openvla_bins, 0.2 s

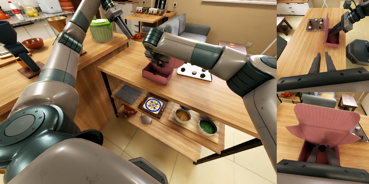R 146 -177 638, 33 11 94, 85 38 -35, 32. L -53 -361 638, 60 64 48, -23 72 -66, 20. Base. Camera 441, 0 -67 -74

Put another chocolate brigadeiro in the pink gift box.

131 139 145 128 128 128 61 128 128 128 128 128 128 40 128 128 128
